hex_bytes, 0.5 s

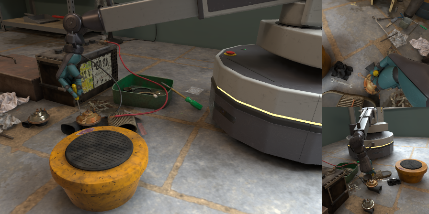R -276 369 833, 51 82 -26, -86 49 -14, 0, tips 17 47 120, 26 60 122, 5 39 116, -8 29 64, -17 31 56. Camera 517, 1 45 89, 100 -3 0

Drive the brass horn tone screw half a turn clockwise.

7A17E57F170CA24915FFF7F380D800800800800800800800800800800800800800
